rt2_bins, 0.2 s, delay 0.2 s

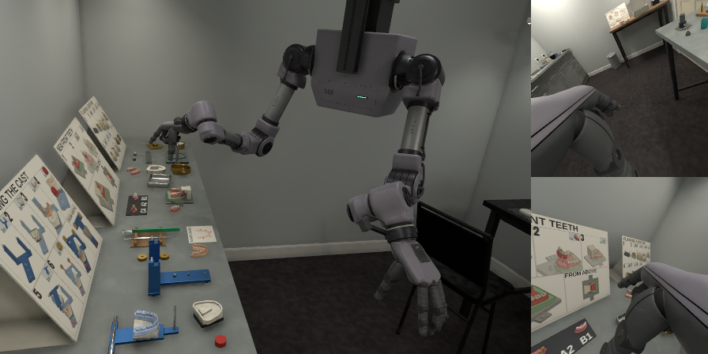R 433 -504 211, 23 -28 -93, -13 -96 26, 72, tips 15 -12 123, 26 105 125, 5 44 74, -11 40 67, -27 37 60. L 572 427 121, 16 -2 -99, -34 -94 -4, 96, tips 15 12 123, 26 -105 124, 5 -106 125, -16 -106 122, -40 -102 103. Base. Camera 1264 561 596, -77 -55 -33, -61 79 9

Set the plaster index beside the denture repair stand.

0 122 102 133 106 117 150 65 128 128 128 128 128 128 128 128 128 128 128 128 128 128 128 128 128 128 128 128 128 0 128 128 128 128 128 128 128 128 128 128 128 128 128 128 128 128 128 128
